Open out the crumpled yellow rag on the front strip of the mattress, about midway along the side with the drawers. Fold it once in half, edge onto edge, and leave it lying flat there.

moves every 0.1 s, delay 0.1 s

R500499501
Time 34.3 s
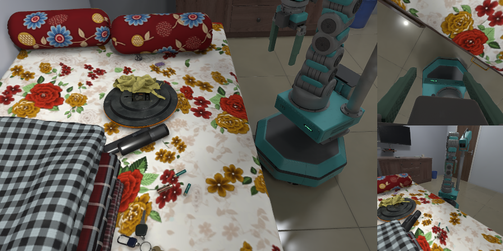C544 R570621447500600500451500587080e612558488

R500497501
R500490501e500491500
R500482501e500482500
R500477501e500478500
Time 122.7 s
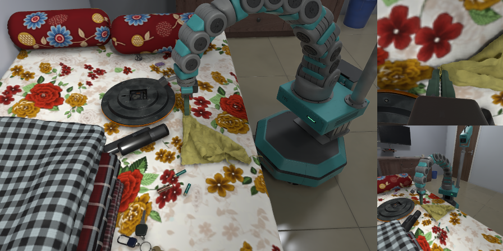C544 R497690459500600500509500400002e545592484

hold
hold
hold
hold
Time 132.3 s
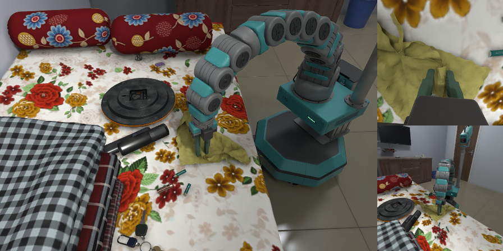C544 R510691410500600500408500461016e554598447

hold
hold
hold
hold
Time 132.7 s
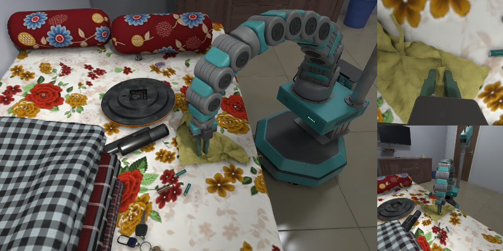C544 R510691410500600500408500461015e554598447

hold
hold
hold
hold
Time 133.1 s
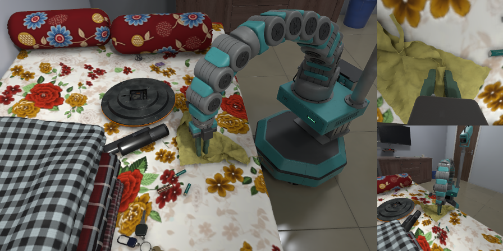C544 R510691410500600500408500461015e554598447

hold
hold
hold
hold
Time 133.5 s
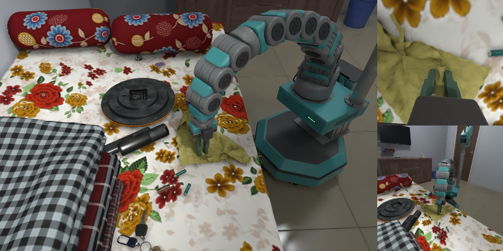C544 R510691410500600500408500461015e554598447

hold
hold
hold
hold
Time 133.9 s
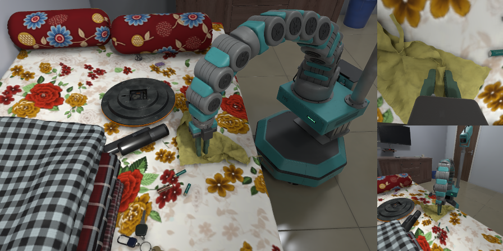C544 R510691410500600500408500461015e554598447

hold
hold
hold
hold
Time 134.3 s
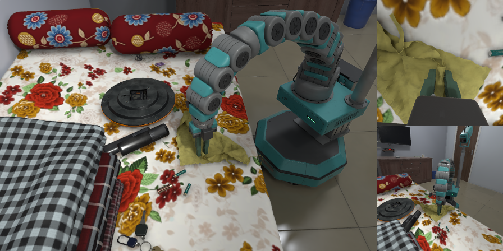C544 R510691410500600500408500461015e554598447

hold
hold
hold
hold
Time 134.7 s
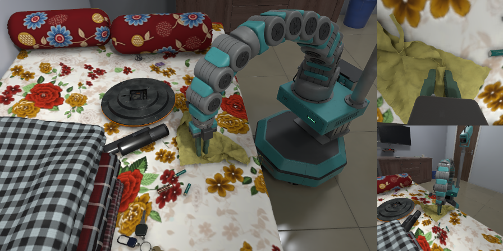C544 R510691410500600500408500461015e554598447

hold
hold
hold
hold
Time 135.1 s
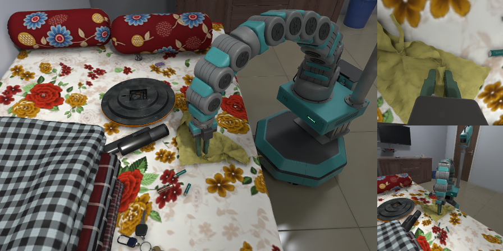C544 R510691410500600500408500461015e554598447

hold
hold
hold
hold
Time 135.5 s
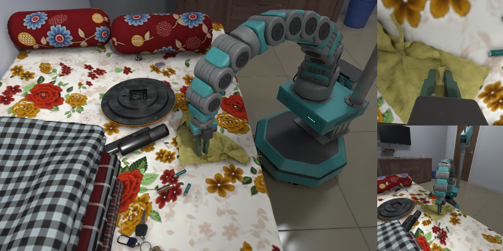C544 R510691410500600500408500461015e554598447

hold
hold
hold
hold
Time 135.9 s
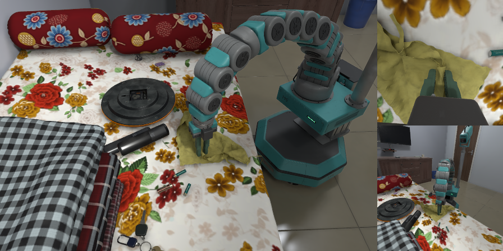C544 R510691410500600500408500461015e554598447

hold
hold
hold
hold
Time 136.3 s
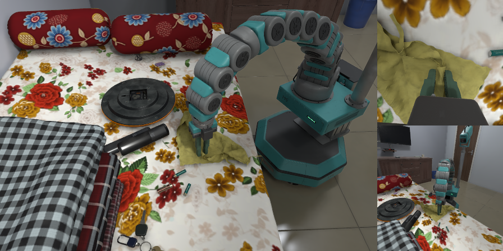C544 R510691410500600500408500461015e554598447

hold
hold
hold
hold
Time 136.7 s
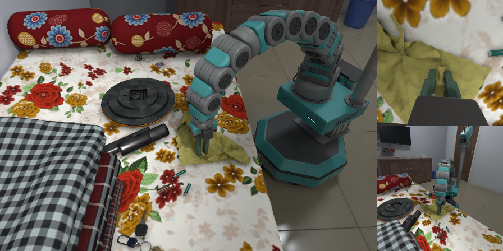C544 R510691410500600500408500461015e554598447

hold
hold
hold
R500499501500500500493
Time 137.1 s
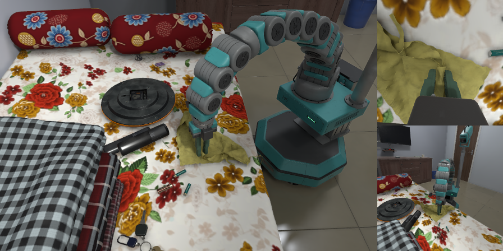C544 R510691410500600500408500461015e554598447

R500499501500500500493
R500499500500500500493
R500499500500500500494
hold
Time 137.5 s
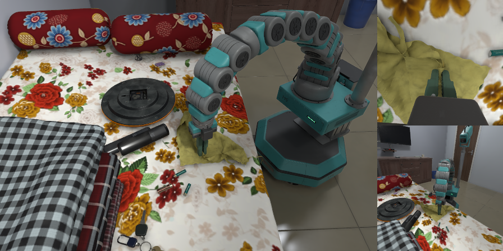C544 R510691410500600500408500461005e553598447

hold
R500498501500500500495
hold
hold
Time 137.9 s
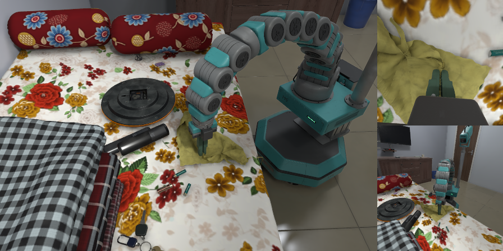C544 R510691410500600500408500461002e553598446

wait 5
R503495505500498500500
R506489510500496500500
R510483518500493500500
R515482525500490500500
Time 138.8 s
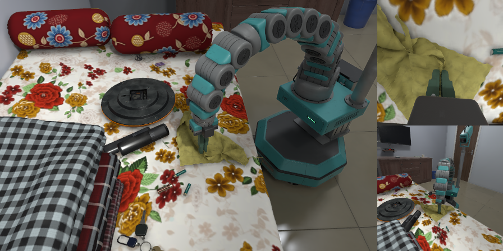C544 R511689412500600500409500459002e554596449

R516483528500486500500
R516488528500484500500
R516491529500483500500
R517494531501482499500
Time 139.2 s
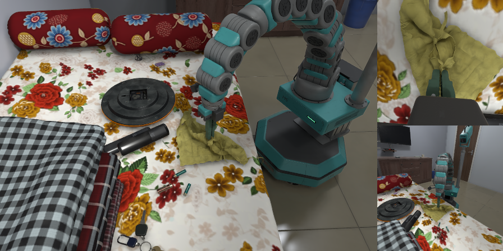C544 R518683423499600499419499442002e559586461

R517495531501481499500
R518497531500481499500
R517497531500482499500e507494534
R517498531500482500500e506496533
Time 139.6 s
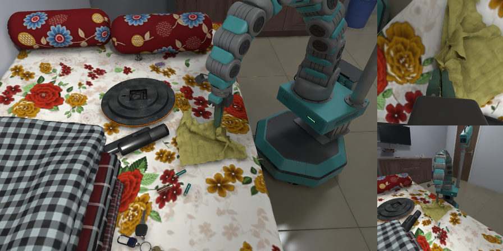C544 R525681436499600499438499421002e563581475

R517500530500482500500
R517501531501482500500
R516503531501482499500
R517504531501482499500
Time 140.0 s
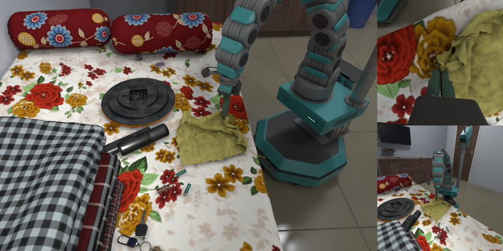C544 R533681449499600499462499408002e567579490

R516505529500483500500
R515508526500485499500
R514510525500488499500
R513514525500490500500
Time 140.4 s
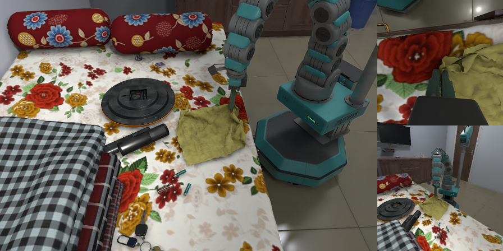C544 R540684462500600499487499401002e571580503

R512513520500492500500
R508509514501495499500
R505504507
R502501502500499500500
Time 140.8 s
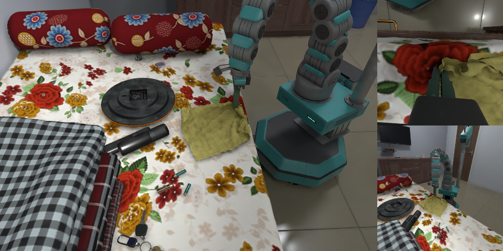C544 R544690470500600500499500400002e573582510

R500499501
hold
hold
hold
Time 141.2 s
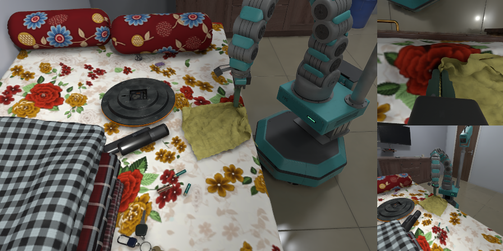C544 R545690471500600500499500400002e573582510

R500500500498500500500
R500500500495500500500
R500499501490500500500
R500499502486500500500
R500499502483500500500
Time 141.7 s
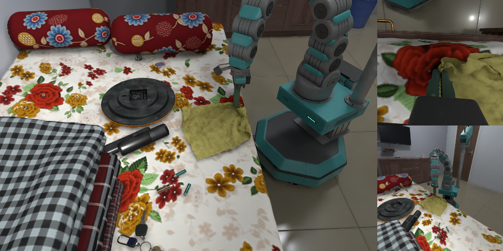C544 R545690471500600492499492400002e573584517

R500498502482500500500
R501498501481500500500e509523547
R500498501481500500500e510523543
R500498502482500500500e510526541
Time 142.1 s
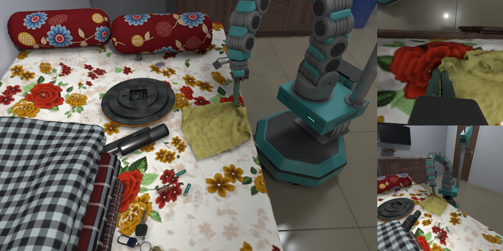C544 R545690471500594466499466406002e576593537

R499497501482500500500e509528538
R500497501482500500500e510528535
R501497502484500500500
R501498502489500500500
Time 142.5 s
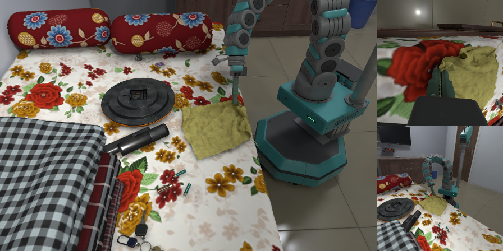C544 R544689472499582442499442418002e581604554

R500499501493500500500
hold
hold
hold
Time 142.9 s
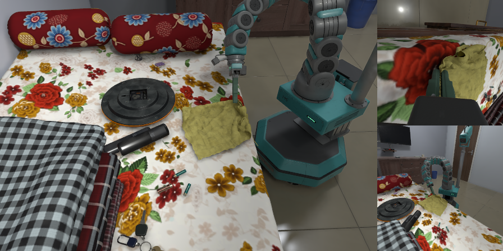C544 R544688473499574433499433426002e583611560

hold
hold
R500500499
hold
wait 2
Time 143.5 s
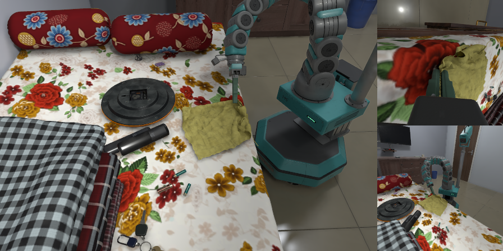C544 R544688472499574433499433426002e582611560

hold
R500499500500500500522
hold
hold
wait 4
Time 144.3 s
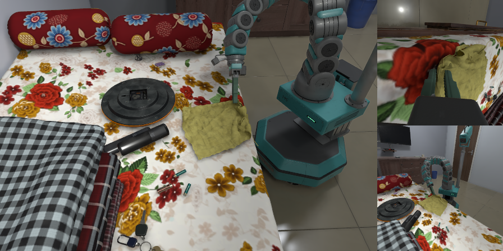C544 R544688472499574433499433426018e582610560

hold
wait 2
R500499503e500495500
R499497509e501491501
R497494516
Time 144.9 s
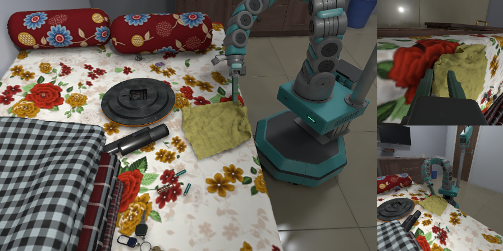C544 R544688473499574433499433426024e583610560

R495491522
R494486519504499499500
R493481511511499499500e497465482
R491477503516500500500e493450466
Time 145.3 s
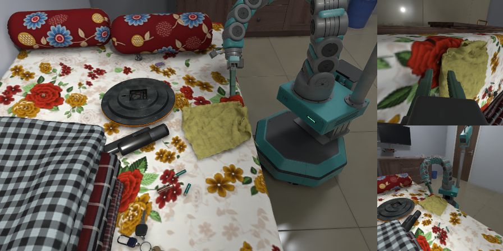C544 R542684481500576434499434424024e585607562

R491474497517500500500
R487473490516501500508
R481474480514501500500
R476477471512502500517
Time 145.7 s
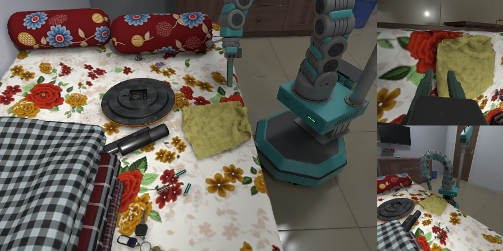C544 R538673480500589454499454411024e582586546

R474481464511502500500
R472483461510502500518
R471484459509502500500
R472484460509502500510
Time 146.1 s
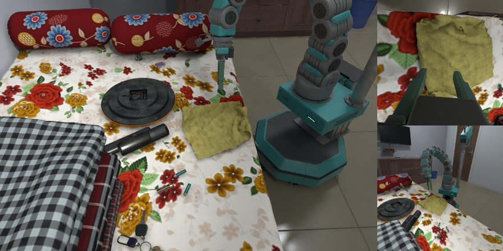C544 R526664466500596471496471405050e572574520

R472483460509502501500
R472484461509502501510
R472484462509502501500
R473485464509502501509
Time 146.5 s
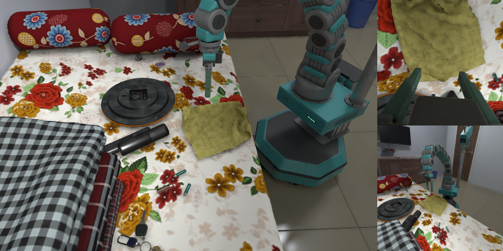C544 R514656449500599484494484401069e564572492

R475486467508502500500
R479489472507502500503
R485493480505501501500e488514464
R491496489503501501500e491509479
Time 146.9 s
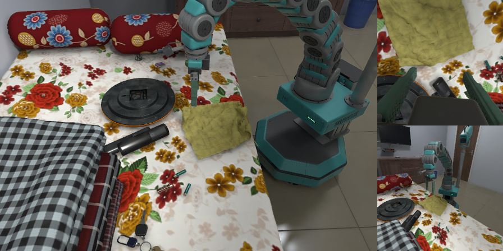C544 R504650434500600497491497400080e556577466

R496500498
hold
R500499501
R500499501
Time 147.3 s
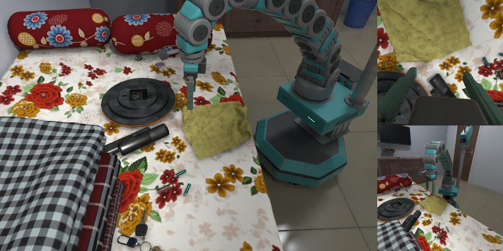C544 R501649430499600499491499400080e554579461

hold
hold
R499498502
R499498503
R499499502
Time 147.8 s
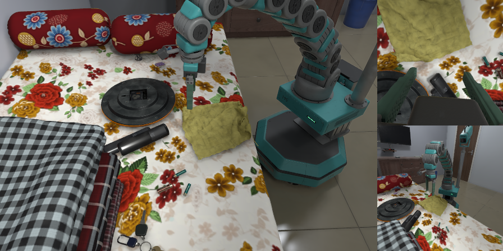C544 R501649431499600499490499400080e554579461

hold
hold
R502504499500498500500
R503511497500495500492
R505521493500490500500
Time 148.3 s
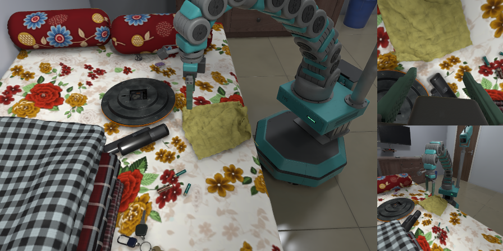C544 R501650431499600499491499400080e554580461

R507531490500487499484
R509538487500484499500
R509540486500483500478
R509538486500484500500
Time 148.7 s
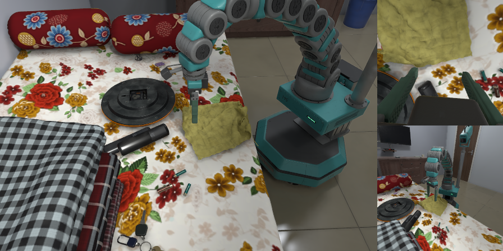C544 R504663426500600500510500401071e554583459

R508533488500485500494
R506525492500489500500
R503514495499494501500
R501505498499497501500
